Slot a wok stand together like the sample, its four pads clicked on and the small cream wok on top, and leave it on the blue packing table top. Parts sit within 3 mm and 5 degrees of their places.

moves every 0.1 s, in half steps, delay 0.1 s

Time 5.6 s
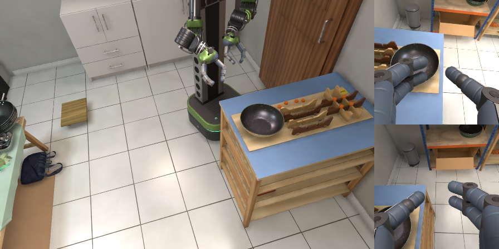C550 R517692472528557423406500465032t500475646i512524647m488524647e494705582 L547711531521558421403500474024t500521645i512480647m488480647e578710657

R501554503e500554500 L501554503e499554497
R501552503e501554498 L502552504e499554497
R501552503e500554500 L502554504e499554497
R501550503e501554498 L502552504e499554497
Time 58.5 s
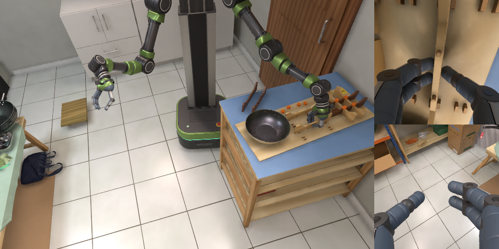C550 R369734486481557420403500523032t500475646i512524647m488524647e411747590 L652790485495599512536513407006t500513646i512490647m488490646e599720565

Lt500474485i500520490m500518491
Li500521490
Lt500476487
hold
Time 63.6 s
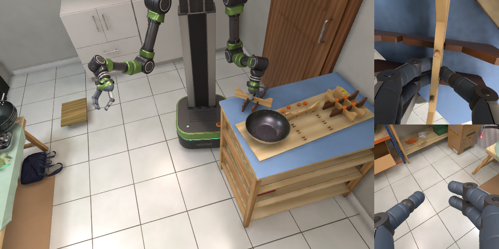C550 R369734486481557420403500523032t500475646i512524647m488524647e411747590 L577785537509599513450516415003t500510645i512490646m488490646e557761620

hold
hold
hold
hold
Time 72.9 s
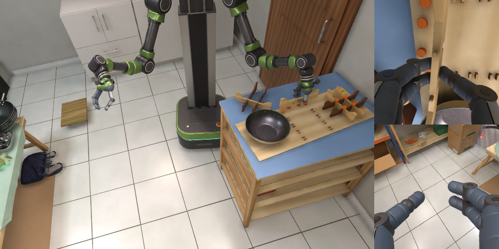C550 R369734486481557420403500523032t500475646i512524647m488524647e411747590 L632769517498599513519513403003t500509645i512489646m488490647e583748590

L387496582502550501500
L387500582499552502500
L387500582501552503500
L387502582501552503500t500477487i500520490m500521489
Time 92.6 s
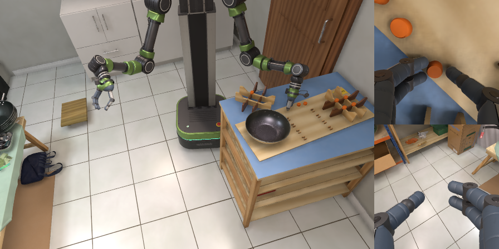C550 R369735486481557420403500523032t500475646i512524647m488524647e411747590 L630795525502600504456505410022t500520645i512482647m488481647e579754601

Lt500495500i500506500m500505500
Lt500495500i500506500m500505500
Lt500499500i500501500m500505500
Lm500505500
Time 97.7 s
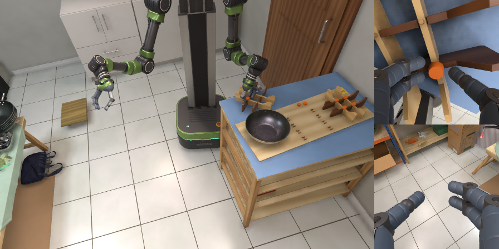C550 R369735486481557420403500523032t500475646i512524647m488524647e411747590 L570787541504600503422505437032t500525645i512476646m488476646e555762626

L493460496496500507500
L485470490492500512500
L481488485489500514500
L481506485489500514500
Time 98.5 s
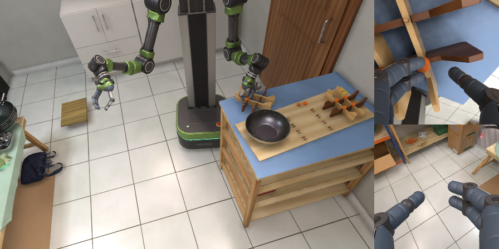C550 R369734486481557420403500523032t500475646i512524647m488524647e411747590 L567783538496600496423494437031t500525645i512477645m488477645e555762626

L501540503i500498502m500498502
L499540502i500497503
Li500496504m500496504
Li500495505m500495505
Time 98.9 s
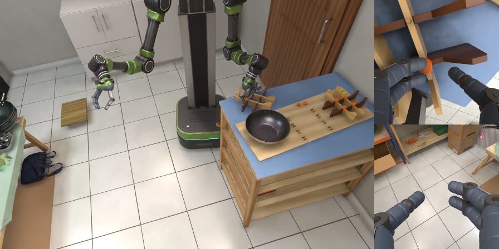C550 R369734486481557420403500523032t500475646i512524647m488524647e411747590 L567784538497600496423495437029t500525645i512479643m488479643e555762626

Li500494505m500494506
Li500493506m500493506
L497528501m500492507
L496514500i500492506
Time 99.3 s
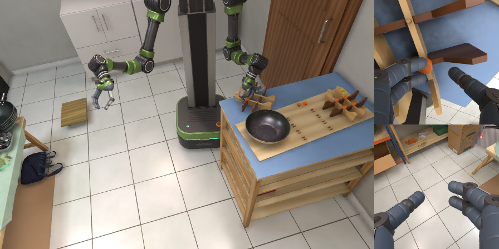C550 R369734486481557420403500523032t500475646i512524647m488524647e411747590 L567784538498600496423496437029t500525645i512479645m488479644e555762626

L498488499i500491506m500491507
L502458501498500506500m500491505
L526442500500494504500i500493503
L563440498499484502500i500500499m500500499
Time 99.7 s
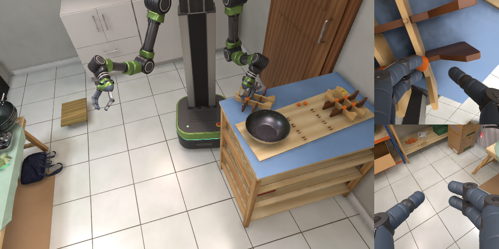C550 R369735485481558421403500523032t500475646i512524647m488524647e410747590 L567779537495600497423494437037t500525645i512471651m488470651e556762623

L599458495503476499500i500504497m500505497
L620480492504470498500i500505496m500505496
L630494487504468498500m500503497
L633498486505466496500i500502499
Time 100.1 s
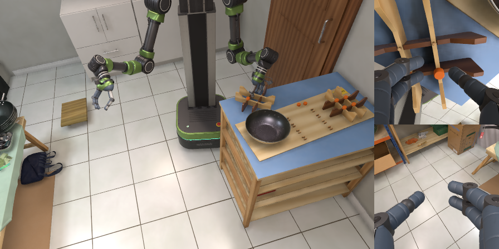C550 R369734486481557420403500523032t500475646i512524647m488524647e411747590 L585774536496600497433496426032t500525645i512475647m488476647e561761616

L635500487505466496500
L634498489505468496500
L632500490505468496500
L632498488505468496500
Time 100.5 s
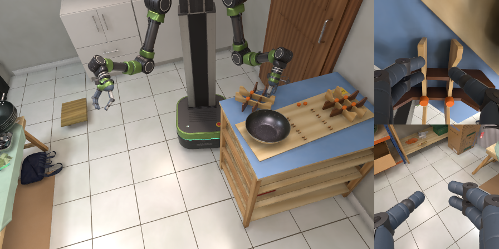C550 R369734486481557420403500523032t500475646i512524647m488524647e411747590 L607774533498600500448499414032t500525645i512476647m488476646e570758609

L632500488505466496500
L632500488505466496500
L629502488503466495500
L627504487503468495500
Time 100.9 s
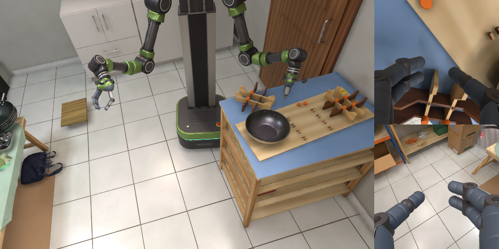C550 R369734486481557420403500523032t500475646i512524647m488524647e411747590 L629774531499600503466502406032t500525645i512476647m488476646e580754602

L614520490503472495500
L590540494503478495500
L559554498502486497500
L530554498501492498500
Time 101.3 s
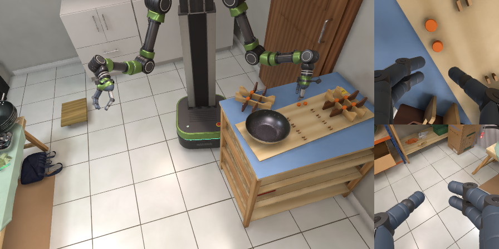C550 R369734486481557420403500523032t500475646i512524647m488524647e411747590 L645780530500600505479505402032t500525645i512476647m488476646e587750599

L512540500
hold
L501510503
hold
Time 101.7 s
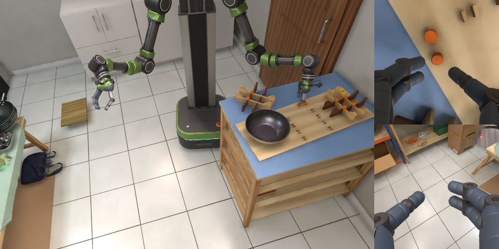C550 R369734486481557420403500523032t500475646i512524647m488524647e411747590 L646785529500600505481505402032t500525645i512476647m488476646e587751599

hold
hold
L499510502
L500524500
L500538500
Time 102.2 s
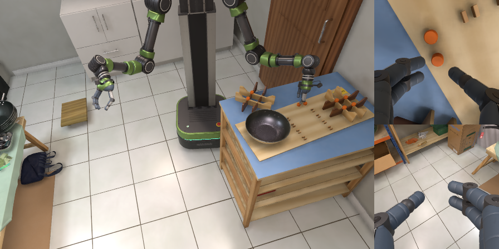C550 R369734486481557420403500523032t500475646i512524647m488524647e411747590 L646786529501600505481505402032t500525645i512476647m488476646e587751600

L500544500499500497500
L499542502
L499534502
L499522502
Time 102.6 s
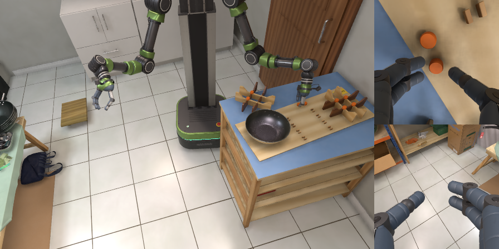C550 R369734486481557420403500523032t500475646i512524647m488524647e411747590 L647793529501600505481505402032t500525645i512476647m488476646e586752600

hold
hold
Lt500497500i500505500m500504500
Lt500496500m500505500
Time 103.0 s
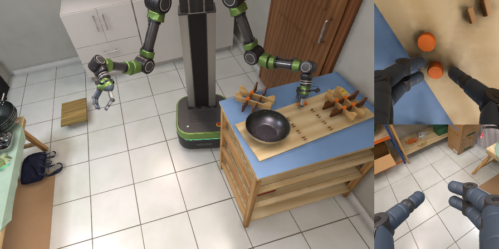C550 R369734486481557420403500523032t500475646i512524647m488524647e411747590 L646795529502600505481505402031t500524645i512477647m488476646e585752601

Li500506500
Lt500496500i500506500m500505500
Lt500496500i500506500m500505500
Lt500496500i500506500m500505500
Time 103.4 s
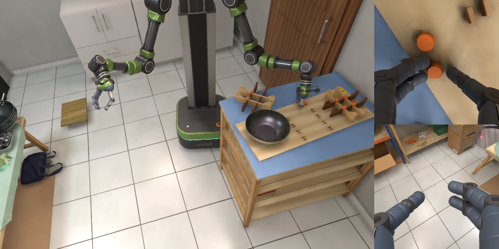C550 R369734486481557420403500523032t500475646i512524647m488524647e411747590 L646795529502600505481505402021t500521645i512484647m488482646e585752601

Lt500496500i500506500m500505500
Lt500496500i500506500m500505500
Lt500498500i500506499m500505500
Lt500499500i500502499m500501500
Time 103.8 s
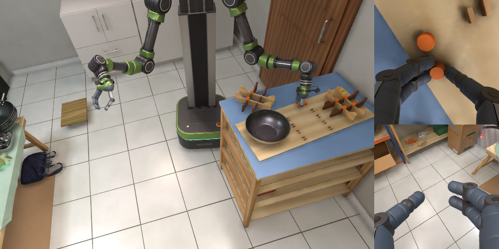C550 R369734486481557420403500523032t500475646i512524647m488524647e411747590 L646795529502600505481505402015t500519646i512489647m488486647e585752601

Lt500494498i500504498m500503498
Lt500489496i500507497m500507497
Lt500486495i500510496m500509496
hold
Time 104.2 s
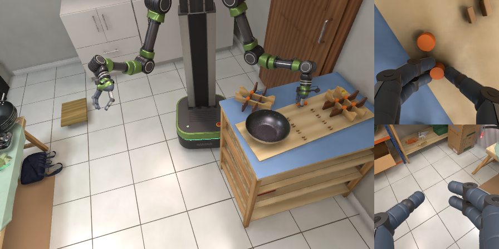C550 R369734486481557420403500523032t500475646i512524647m488524647e411747590 L646795529502600505481505402012t500517645i512490647m488487646e585752601

Li500510496
Lm500509497
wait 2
L499482502
L499462502
L499428502
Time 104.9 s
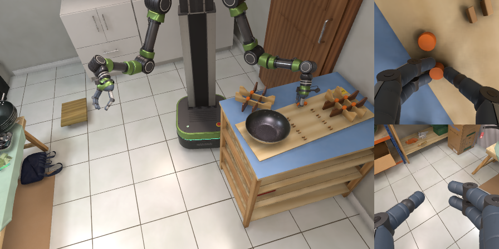C550 R369734486481557420403500523032t500475646i512524647m488524647e411747590 L646793529502600505481505402012t500517645i512490647m488487646e586752601

L493406503
L466402504500498500500
L432416506
L397446507501496503500
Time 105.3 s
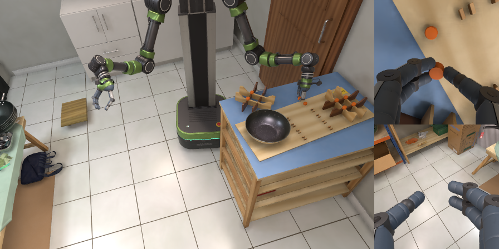C550 R369734486481557420403500523032t500475646i512524647m488524647e411747590 L642778529502600505482505402012t500517645i512490647m488487646e585751600

L378472509501496503500
L366490508502494501500
L363496509500494500500
L363498509500494500500
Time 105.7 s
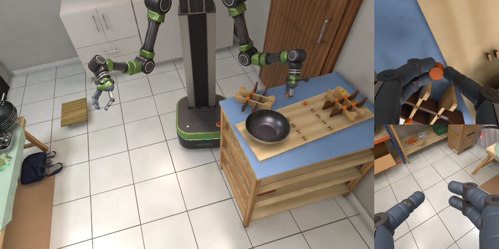C550 R369734486481557420403500523032t500475646i512524647m488524647e411747590 L621775530502600505484505401012t500517645i512490647m488487646e574756605

L363500509499494502500
L363500509499494502500
L366502508
L378514509501496503500
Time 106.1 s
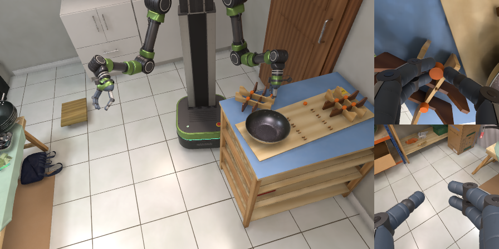C550 R369734486481557420403500523032t500475646i512524647m488524647e411747590 L598775532501600505488505401012t500517645i512490647m488487646e563760612

L397526507501496503500
L432536506
L463538505500498500500
L486530503
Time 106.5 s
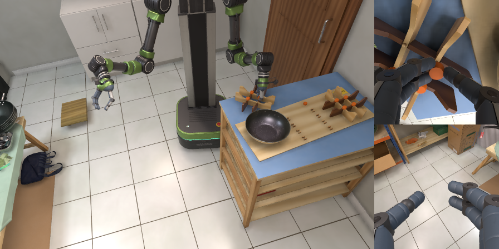C550 R369735486481557420403500523032t500475646i512524647m488524647e411747590 L585780532501600505489505401012t500517645i512490647m488487646e558761619

hold
hold
hold
hold
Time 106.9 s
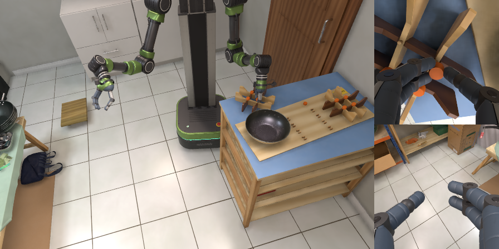C550 R369734486481557420403500523032t500475646i512524647m488524647e411747590 L584782532501600505490505401012t500517645i512490647m488487646e557761620

L504510505499500502500
L506522506
L506528506501500503500
L503526502t500492497i500508497m500508497
Lt500497499i500503499m500503499
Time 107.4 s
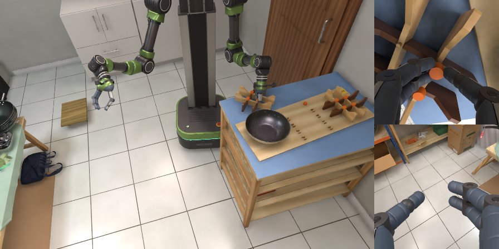C550 R369734486481557420403500523032t500475646i512524647m488524647e411747590 L585785533500600505489505401012t500517645i512490647m488487646e557761622

Lt500501500i500499500m500499500
L502502501t500502500i500498500m500498500
Lt500503500i500497500m500496500
Lt500504500i500496500m500496500
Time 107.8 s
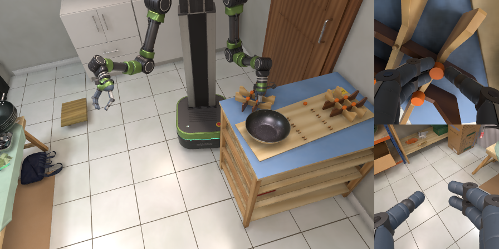C550 R369734486481557420403500523032t500475646i512524647m488524647e411747590 L585787533500600506489505401016t500519645i512488647m488485647e557761622

Lt500508500i500486499m500490500
Lt500505500i500488499m500492500
Lt500502500i500492500
Lm500498500
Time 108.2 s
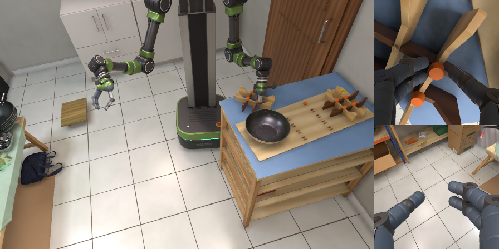C550 R369735486481557420403500523032t500475646i512524647m488524647e411747590 L585787533500600506489505401032t500526645i512477646m488477647e557761622

hold
hold
L501480503
L500464500498500499500
L499460490491500499500
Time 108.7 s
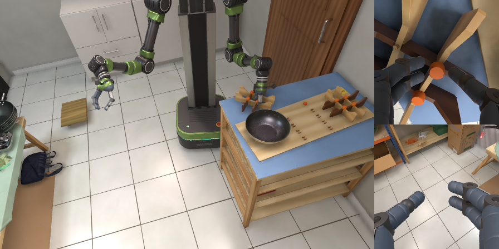C550 R369734486481557420403500523032t500475646i512524647m488524647e411747590 L585784533500600505489505401032t500525645i512476647m488476647e557761621

L496472481486500500500
L495488475480500501500
L496504476480500501500
L498522484
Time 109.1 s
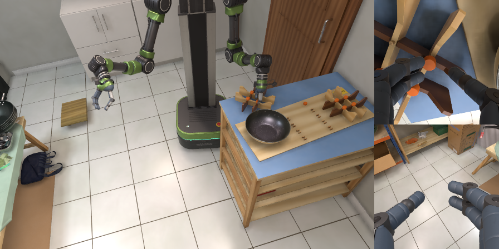C550 R369735486481557420403500523032t500475646i512524647m488524647e411747590 L584781529500600496489496401032t500525645i512476647m488476647e557761622

L500534493
L502540501
L501544503
L501544503
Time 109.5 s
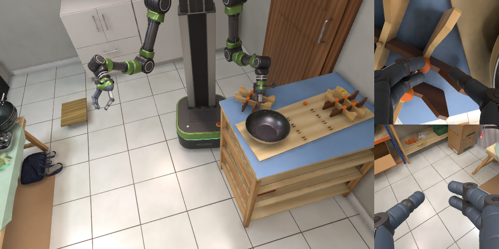C550 R368734486481557420403500523032t500475646i512524647m488524647e411747590 L584784528500600493490493401030t500525645i512478645m488478645e556761623

hold
Li500497504m500496504
Li500495505m500495505
Lm500494505
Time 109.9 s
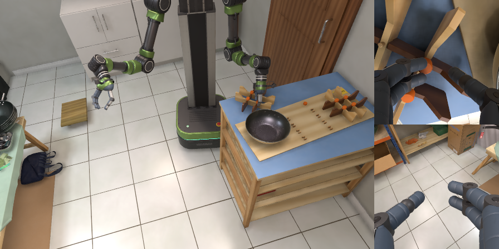C550 R369734486481557420403500523032t500475646i512524647m488524647e411747590 L584784529501600494490494401029t500525645i512479644m488479643e556761623

L501540498i500494506m500493506
L501530498i500493506m500493506
L502514497m500492506
L502488497i500492505
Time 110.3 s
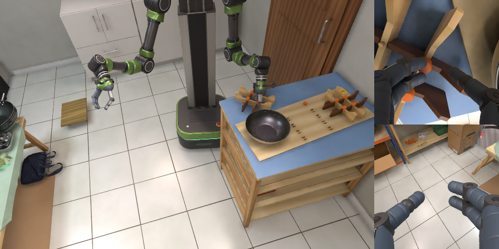C550 R369734486481557420403500523032t500475646i512524647m488524647e411747590 L584783528500600494490494401030t500525645i512478646m488478646e556762623

L506456499i500492504m500491504
L528440504499494502500
L567438507499486502500i500500499m500500499
L602460511502478501500i500504497m500504497
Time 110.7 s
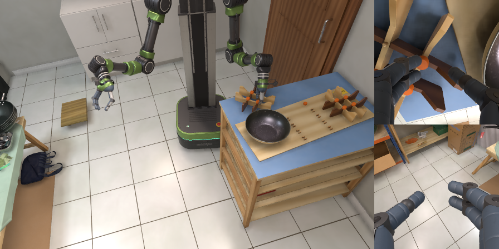C550 R369735485481558420403500523032t500475646i512524647m488524647e410747590 L588776528500600494492494400037t500525645i512471650m488471650e558761619

L627480511504474500500i500505497m500505497
L636494507506472502500
L640498505507472500500
L639500506507472500500
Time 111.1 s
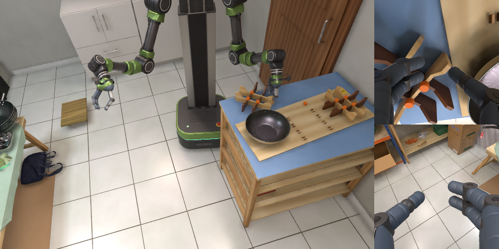C550 R369734486481557420403500523032t500475646i512524647m488524647e411747590 L609774529499600497508497400032t500525645i512476647m488476647e566759611

L638498508507472500500
L639498509507470500500
L639498509506470499500
L638500508506472499500
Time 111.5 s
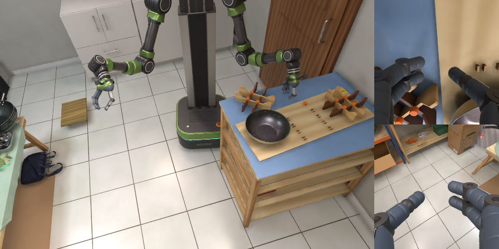C550 R369734486481557420403500523032t500475646i512524647m488524647e411747590 L632774530499600501524501403032t500525645i512476647m488476647e576756604

L636504507506472499500
L622518507506476499500
L598540506504480500500
L566554505503486499500
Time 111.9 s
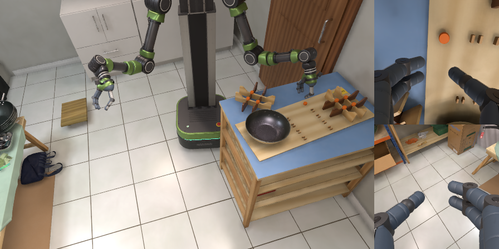C550 R369734486481557420403500523032t500475646i512524647m488524647e411747590 L652777531498600504538505407032t500525645i512476647m488476647e587751599

L534554503
L515540503
L503524502
hold
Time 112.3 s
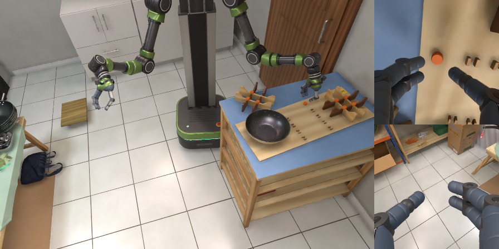C550 R369734486481557420403500523032t500475646i512524647m488524647e411747590 L657784531498600505541505409032t500525645i512476647m488476647e588750599

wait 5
L499498502
hold
hold
L499510502
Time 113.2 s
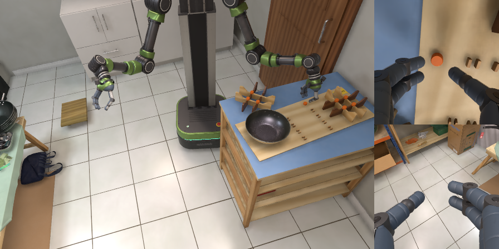C550 R369734486481557420403500523032t500475646i512524647m488524647e411747590 L657785531498600505541505409032t500525645i512476647m488476647e588750599

L497524501
L497538501
L499544502
L499542502
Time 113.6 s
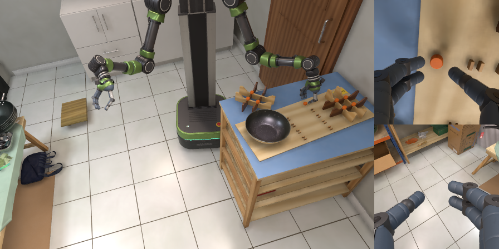C550 R369734486481557420403500523032t500475646i512524647m488524647e411747590 L657790531498600505541505409032t500525645i512476647m488476647e587751600

L501536503
hold
L499510502
L499502502
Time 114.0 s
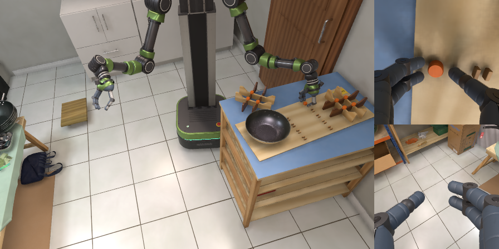C550 R369734486481557420403500523032t500475646i512524647m488524647e411747590 L657794531498600505541505409032t500525645i512476647m488476647e586751600

Lt500497501i500505500m500505500
Lt500496501i500506500m500506500
Lt500496501i500506500
Lt500494500i500506500m500506500
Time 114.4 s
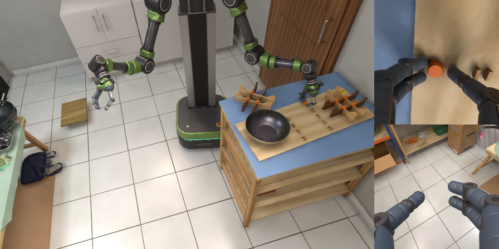C550 R369734486481557420403500523032t500475646i512524647m488524647e411747590 L657794531498600505541505409024t500522646i512481647m488480647e586751601

Lt500494500i500506500m500506500
Lt500494500i500506500m500506500
Lt500494500i500506500m500506500
Lt500499499i500501499m500506499
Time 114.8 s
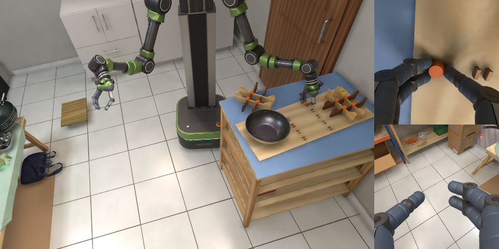C550 R369734486481557420403500523032t500475646i512524647m488524647e411747590 L657794531498600504541505409015t500517647i512485648m488486647e586751601

Lt500495498i500504498m500503499
Lt500490496i500508497m500506497
Lt500485494i500511496m500508496
Lt500485494i500511496m500510496
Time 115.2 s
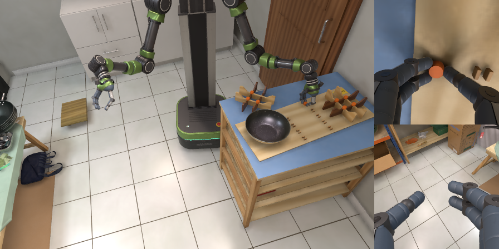C550 R369734486481557420403500523032t500475646i512524647m488524647e411747590 L657795531498600505541505409012t500516646i512486647m488487647e586751601

Li500511496
Lt500487495
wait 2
L501480503
L499458502
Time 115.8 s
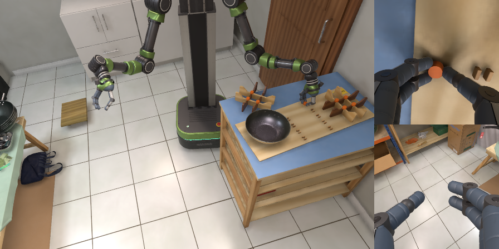C550 R369734486481557420403500523032t500475646i512524647m488524647e411747590 L656794531498600505541505409012t500515645i512486647m488487647e586751601

L499424502
L491402503500502500500
L462402511500510500500
L426420519500518500500
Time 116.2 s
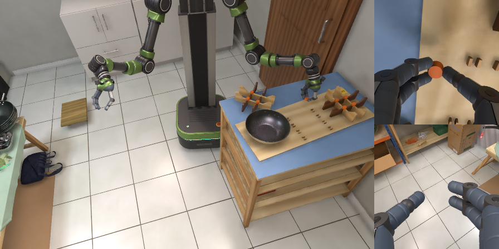C550 R369734486481557420403500523032t500475646i512524647m488524647e411747590 L655781531499600504539505408012t500515645i512486647m488487647e587751599

L392450528500524500500
L372474532502528501500
L363490535501532503500
L360498536501534503500
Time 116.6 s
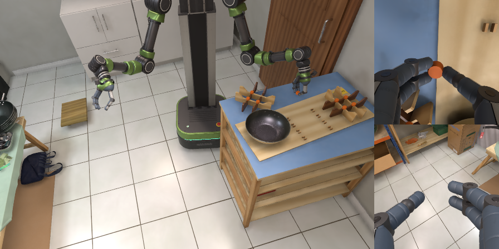C550 R369734486481557420403500523032t500475646i512524647m488524647e411747590 L636774536500600505525505403012t500515645i512486647m488487647e577756605

L360500536501534503500
L358502535501534503500
L361502534502532501500
L363504535502532501500
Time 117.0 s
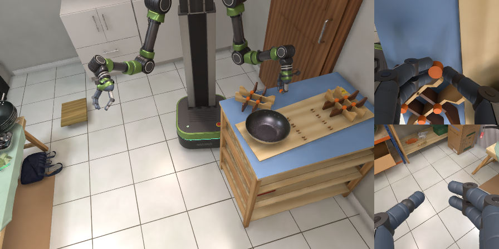C550 R369734486481557420403500523032t500475646i512524647m488524647e411747590 L613774541500600505507505400012t500515645i512486647m488487647e565760615

L375512531499530502500
L392524528499526502500
L426536519499518502500
L459540512
